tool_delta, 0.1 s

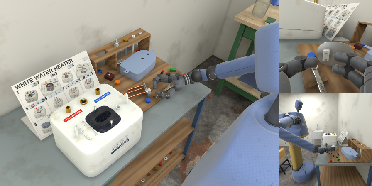R 157 1054 1112, -94 23 -27, -30 -12 95, 31, tips 0 -28 159, 15 26 160, -15 26 160. Base. Camera 1113, 5 70 71, 100 -7 0

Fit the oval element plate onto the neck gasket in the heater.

R500501507500500501499i500500500m500500500 B500500500
